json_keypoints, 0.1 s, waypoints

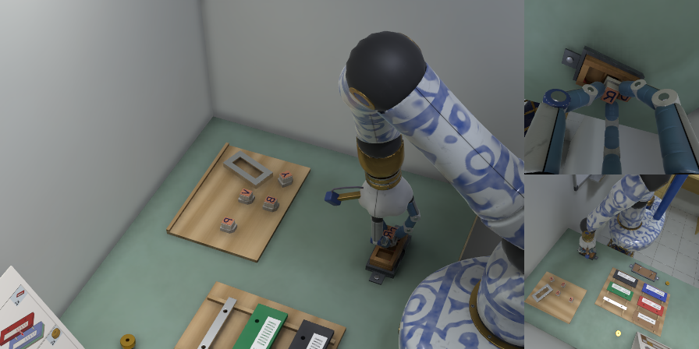R 318 -160 59, -9 -9 -99, -6 -99 10, 20, tips 0 -18 147, 16 9 147, -15 9 147. Base. Camera 48 851 1247, 32 -63 -71, -91 -41 -5
{"arm": {"points": [328.9, -148.8, 177.6, 318.9, -140.0, 56.7, 316.5, -179.5, 60.6], "thumb": [0.0, -17.7, 146.8], "index": [16.4, 9.0, 146.5], "middle": [-14.8, 9.0, 146.5]}, "base": [0.0, 0.0, 0.000]}

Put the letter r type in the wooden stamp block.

{"arm": {"points": [327.5, -148.9, 172.4, 316.5, -148.2, 52.2, 314.1, -173.5, 55.0], "thumb": [0.0, -14.3, 145.6], "index": [12.1, 5.6, 144.5], "middle": [-11.7, 7.1, 145.3]}}
